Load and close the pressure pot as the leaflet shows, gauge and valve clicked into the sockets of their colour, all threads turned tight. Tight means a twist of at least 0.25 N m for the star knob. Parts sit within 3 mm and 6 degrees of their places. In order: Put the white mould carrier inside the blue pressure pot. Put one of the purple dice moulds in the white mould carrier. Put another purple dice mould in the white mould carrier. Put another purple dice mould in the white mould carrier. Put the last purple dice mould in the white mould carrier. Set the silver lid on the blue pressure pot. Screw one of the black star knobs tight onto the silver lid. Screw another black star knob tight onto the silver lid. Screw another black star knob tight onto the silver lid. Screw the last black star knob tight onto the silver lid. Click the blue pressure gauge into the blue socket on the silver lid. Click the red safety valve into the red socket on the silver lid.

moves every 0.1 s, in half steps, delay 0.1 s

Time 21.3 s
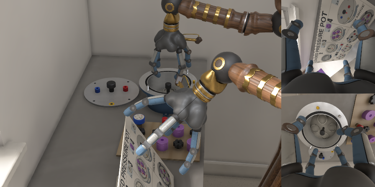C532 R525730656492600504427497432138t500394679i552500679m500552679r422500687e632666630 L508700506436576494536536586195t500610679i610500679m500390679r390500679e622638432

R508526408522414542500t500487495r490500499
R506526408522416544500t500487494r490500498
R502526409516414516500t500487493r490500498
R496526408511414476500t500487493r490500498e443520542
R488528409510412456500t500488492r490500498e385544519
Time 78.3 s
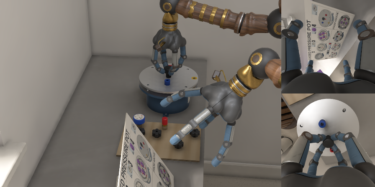C532 R525733669499600500467500594031t500476678i525501678m499526678r474501678e624668632 L533700515435576501544536582195t500610679i610500679m500390679r390500679e639638430

R502500500
R502506500
R502510502
R502508502
hold
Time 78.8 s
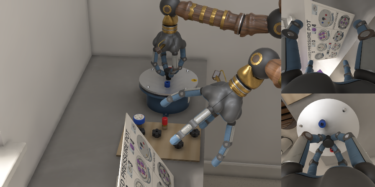C532 R525736669499600500467500594031t500476678i525501678m499526678r474501678e624668632 L533700515435576501544536582195t500610679i610500679m500390679r390500679e639638430

hold
hold
R502500500t500518490i473500484m500475486r525502486
Rt500499500i499500500m500499500r501500500
Ri501500500m500501500r499500500
Rt500499500i501500500m500501500r499500500
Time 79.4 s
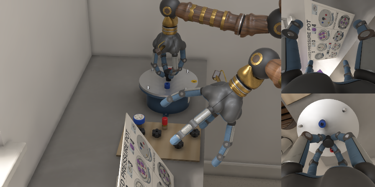C532 R525736668499600500467499594033t500475678i526501679m500527679r473501679e624668632 L533700515435576501544536582195t500610679i610500679m500390679r390500679e639638430

Rt500499499i501500499m500501499r499500499
Rt500498499i501500499m500502499r498500499
Rt500494500i506500500m500505500r495500500
Ri506499500
Rt500496501
Ri502499500
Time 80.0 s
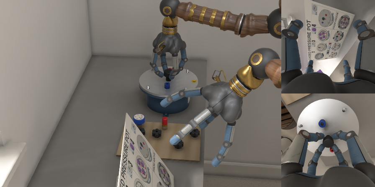C532 R525736669499600500467499594045t500468678i532501679m500533679r468500679e624668632 L533700515435576501544536582195t500610679i610500679m500390679r390500679e638638430

R502486502
R502462502
R501442490500492502500
R496432468500478502500
R490452439506456511500
